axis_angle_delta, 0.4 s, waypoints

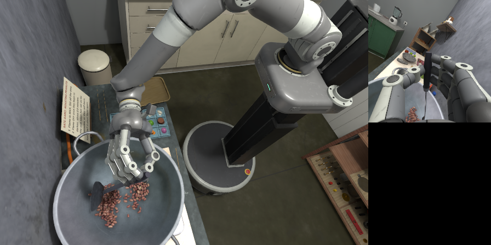R 629 369 437, -8 100 -2, 84 8 53, 9, tips 0 -22 175, 30 11 178, 0 11 178, -30 10 177. Base. Camera 615 505 950, -21 -47 -86, -98 11 18

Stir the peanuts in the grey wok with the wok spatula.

position: -2.7 0.3 -1.6; rotation: -0.06 1.00 0.04 6.3; gripper: 0.0; thumb: 0.0 2.8 -1.3; index: 0.0 -1.6 -0.8; middle: 0.0 -1.8 -0.9; ring: 0.0 -1.5 -0.6
